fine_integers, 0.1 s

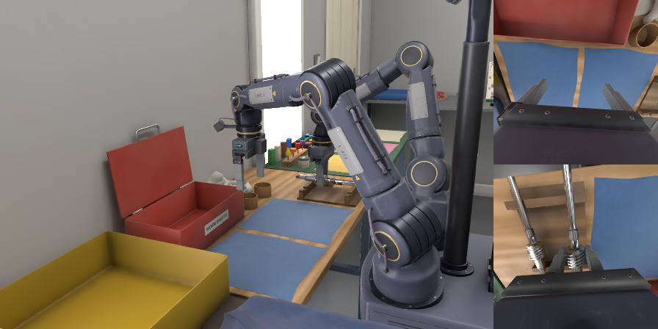R 403 -287 73, 0 0 -100, -1 100 0, 37. L 494 52 169, 0 0 -100, 0 -100 0, 110. Camera -61 1113 560, 45 -85 -28, -89 -46 -4
40272,-28748,7340,185,-31408,-14,3669,49388,5201,16877,-31402,0,35,11000

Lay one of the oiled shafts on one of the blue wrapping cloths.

40268,-28319,7454,-363,-31397,-26,0,49094,5422,16810,-31389,547,51,10500
